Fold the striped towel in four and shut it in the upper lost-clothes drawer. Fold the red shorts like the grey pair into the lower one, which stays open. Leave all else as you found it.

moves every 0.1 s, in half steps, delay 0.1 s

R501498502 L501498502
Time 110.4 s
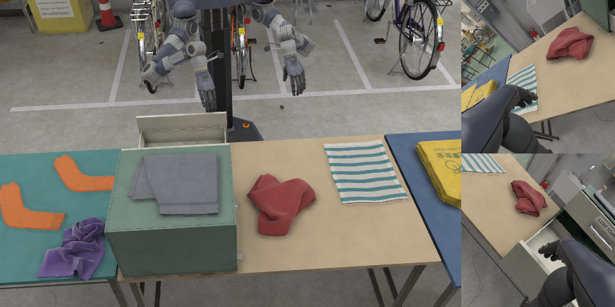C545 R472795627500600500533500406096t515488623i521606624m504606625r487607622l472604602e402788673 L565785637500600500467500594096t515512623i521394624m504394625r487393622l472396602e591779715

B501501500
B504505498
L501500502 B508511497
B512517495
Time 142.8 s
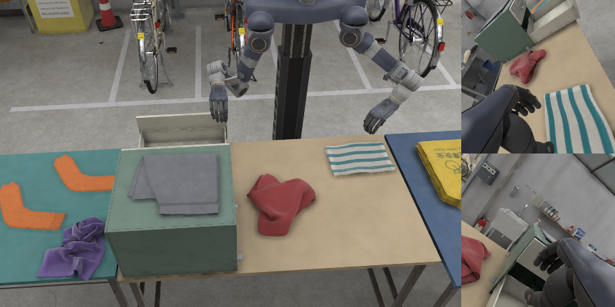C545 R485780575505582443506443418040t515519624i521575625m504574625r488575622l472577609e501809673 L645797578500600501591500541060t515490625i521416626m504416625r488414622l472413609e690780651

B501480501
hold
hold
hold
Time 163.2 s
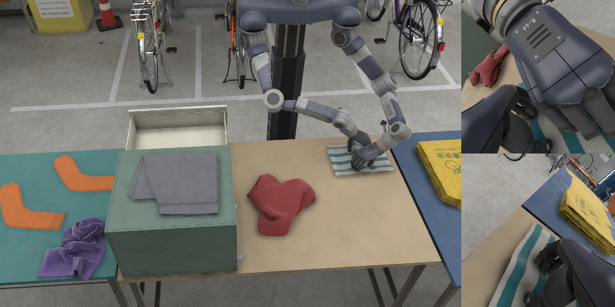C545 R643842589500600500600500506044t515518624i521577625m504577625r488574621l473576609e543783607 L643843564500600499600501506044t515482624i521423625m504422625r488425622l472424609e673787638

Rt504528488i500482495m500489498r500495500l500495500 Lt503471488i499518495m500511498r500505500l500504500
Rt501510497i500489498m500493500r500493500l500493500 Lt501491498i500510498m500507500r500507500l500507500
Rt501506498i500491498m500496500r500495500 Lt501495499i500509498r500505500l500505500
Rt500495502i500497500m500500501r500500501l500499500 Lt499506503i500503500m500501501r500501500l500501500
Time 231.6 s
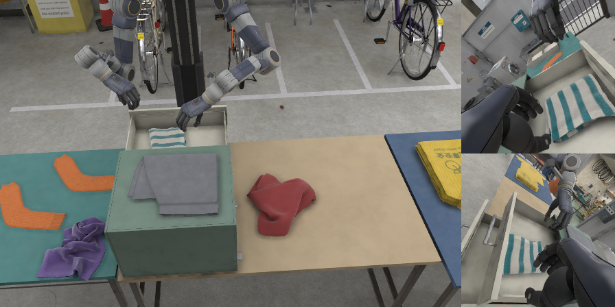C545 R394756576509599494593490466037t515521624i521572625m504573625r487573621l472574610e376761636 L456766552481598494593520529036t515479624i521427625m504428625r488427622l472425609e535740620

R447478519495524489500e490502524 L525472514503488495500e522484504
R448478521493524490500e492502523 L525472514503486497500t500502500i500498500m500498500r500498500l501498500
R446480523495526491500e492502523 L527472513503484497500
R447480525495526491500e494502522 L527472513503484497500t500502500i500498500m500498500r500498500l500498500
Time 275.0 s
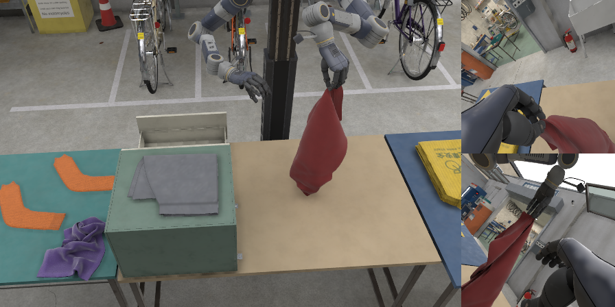C545 R527745568555567450550426455070t515504624i521589626m504589626r488590621l472591608e463738677 L581712536500600500438500578000t515455622i521442626m504444624r488447622l473445610e627693592

L492496500498480501500e484474496
L496498499500484500500t502487494e484474496
L498498501500490500500
L501498502e496492499
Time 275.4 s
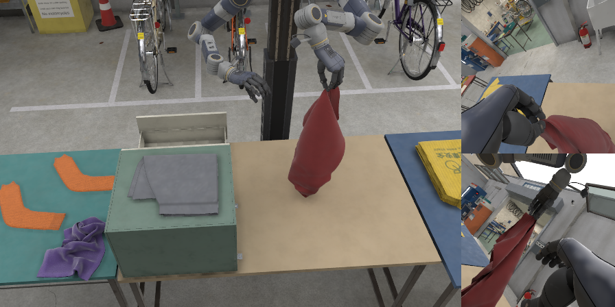C545 R526745568555567450550426455070t515504624i521589626m504589626r488590621l472591608e463738677 L579711535500600499427501568000t515455622i521442626m504444624r488447622l473445610e622689591

L501496504500498500500e500490500
L503496503
hold
hold
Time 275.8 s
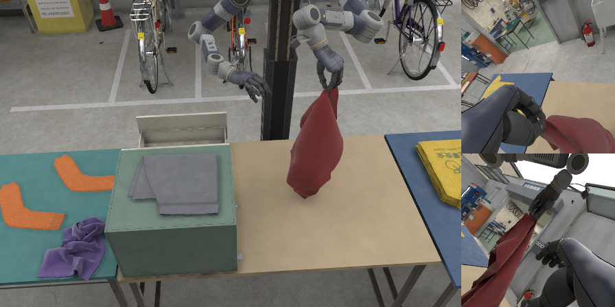C545 R527745567555567450550426455070t515504624i521589626m504589626r488590621l472591608e463738677 L579711535501600500425501566000t515455622i521442626m504444624r488447622l473445610e621687591

hold
hold
hold
hold
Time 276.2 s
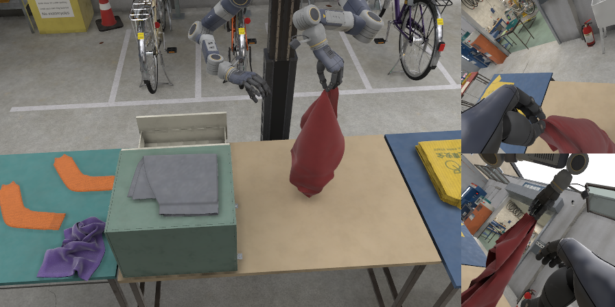C545 R527745568555567450550426455070t515504624i521589626m504589626r488590621l472591608e463738677 L579712535501600500425501566000t515455622i521442626m504444624r488447622l473445610e621687591

hold
hold
hold
hold
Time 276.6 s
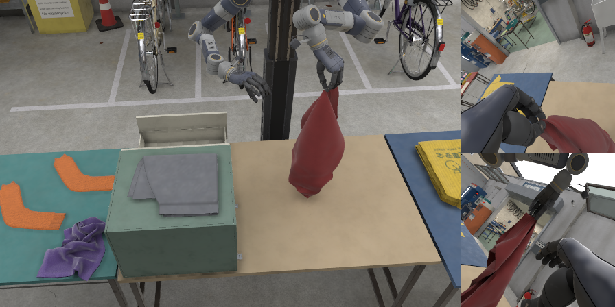C545 R527745568555567450550426455070t515504624i521589626m504589626r488590621l472591608e463738677 L579712535501600500425501566000t515455622i521442626m504444624r488447622l473445610e621687591

hold
hold
hold
hold
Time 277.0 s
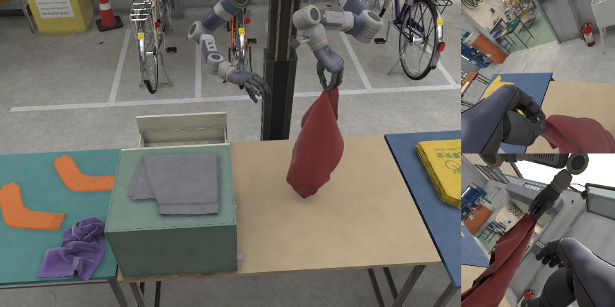C545 R526745568555567450550426455070t515504624i521589626m504589626r488590621l472591608e463738677 L579712535501600500425501566000t515455622i521442626m504444624r488447622l473445610e621687591

hold
hold
hold
hold
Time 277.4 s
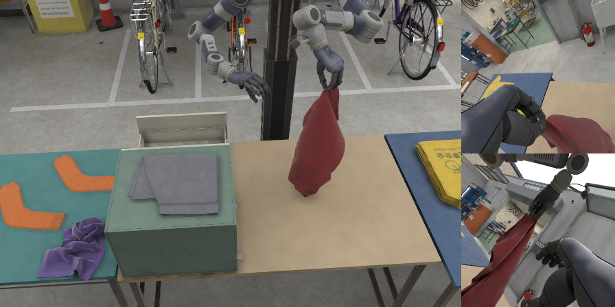C545 R527745568555567450550426455070t515504624i521589626m504589626r488590621l472591608e463738677 L579712535501600500425501566000t515455622i521442626m504444624r488447622l473445610e621687591

hold
hold
hold
hold
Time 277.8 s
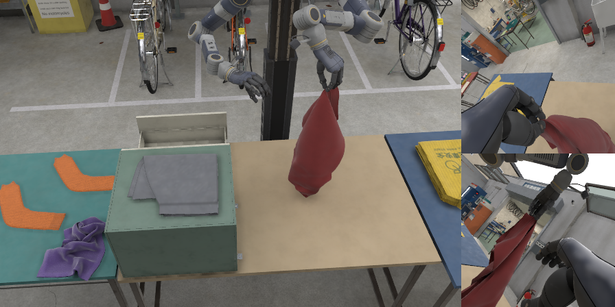C545 R527745568555567450550426455070t515504624i521589626m504589626r488590621l472591608e463738677 L579712535501600500425501566000t515455622i521442626m504444624r488447622l473445610e621687591

hold
hold
hold
hold
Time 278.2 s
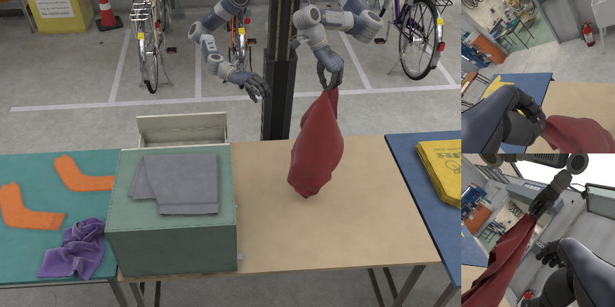C545 R527745568555567450550426455070t515504624i521589626m504589626r488590621l472591608e463738677 L579712535501600500425501566000t515455622i521442626m504444624r488447622l473445610e621687591

hold
hold
hold
hold
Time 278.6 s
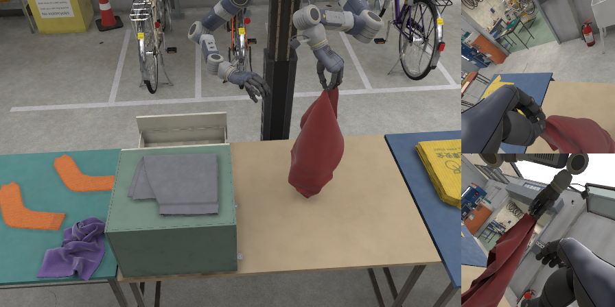C545 R527745568555567450550426455070t515504624i521589626m504589626r488590621l472591608e463738677 L579712535501600500425501566000t515455622i521442626m504444624r488447622l473445610e621687591

hold
hold
hold
hold
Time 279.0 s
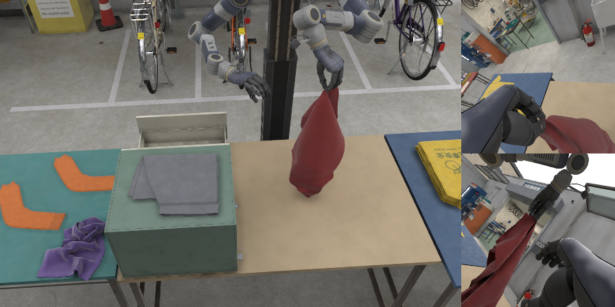C545 R527745568555567450550426455070t515504624i521589626m504589626r488590621l472591608e463738677 L579712535501600500425501566000t515455622i521442626m504444624r488447622l473445610e621687591

hold
hold
hold
hold
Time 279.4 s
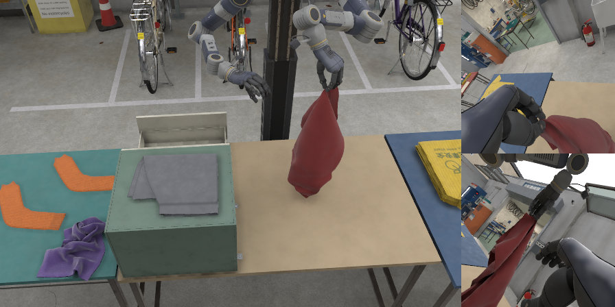C545 R527745568555567450550426455070t515504624i521589626m504589626r488590621l472591608e463738677 L579712535501600500425501566000t515455622i521442626m504444624r488447622l473445610e621687591

hold
hold
hold
hold
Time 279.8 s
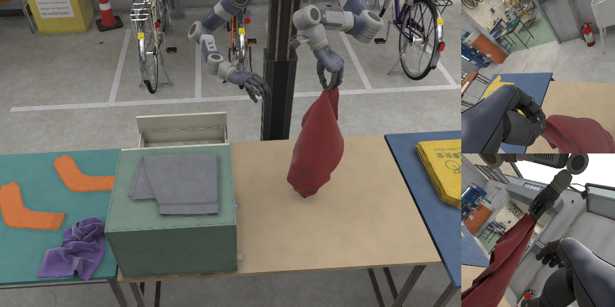C545 R527745568555567450550426455070t515504624i521589626m504589626r488590621l472591608e463738677 L579712535501600500425501566000t515455622i521442626m504444624r488447622l473445610e621687591

hold
hold
hold
hold
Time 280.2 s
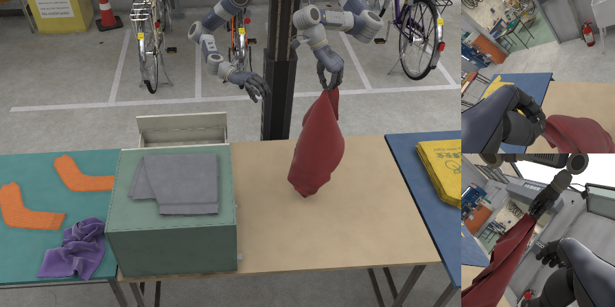C545 R527745568555567450550426455070t515504624i521589626m504589626r488590621l472591608e463738677 L579712535501600500425501566000t515455622i521442626m504444624r488447622l473445610e621687591

hold
hold
hold
hold
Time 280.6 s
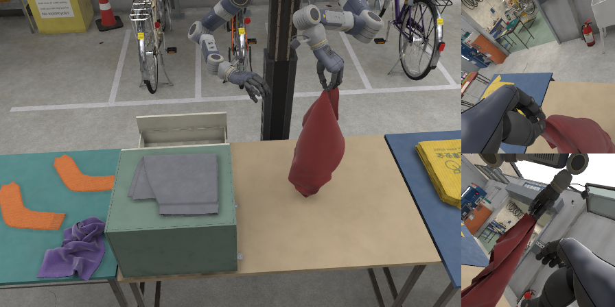C545 R527745568555567450550426455070t515504624i521589626m504589626r488590621l472591608e463738677 L579712535501600500425501566000t515455622i521442626m504444624r488447622l473445610e621687591

hold
hold
hold
hold
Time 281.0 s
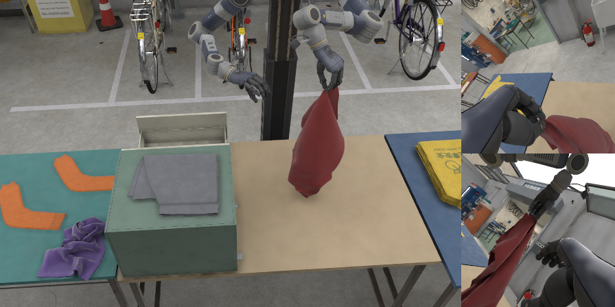C545 R527745568555567450550426455070t515504624i521589626m504589626r488590621l472591608e463738677 L579712535501600500425501566000t515455622i521442626m504444624r488447622l473445610e621687591

hold
hold
hold
hold
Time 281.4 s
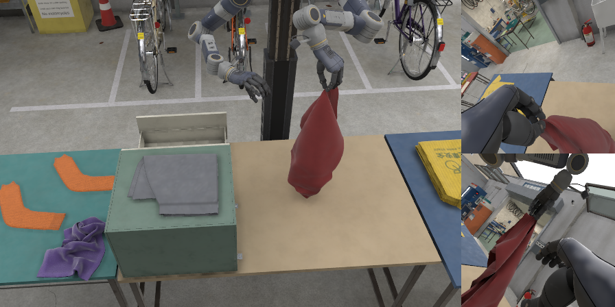C545 R527745568555567450550426455070t515504624i521589626m504589626r488590621l472591608e463738677 L579712535501600500425501566000t515455622i521442626m504444624r488447622l473445610e621687591

R505500503501504498500e486492496 L501498504
R509502502505510495500t500501500r500499500e475480499 L499500502
R511504503507516490500e471474500 L496502501500498500500
R513508503509522487500i500501500e475474501 L494502502
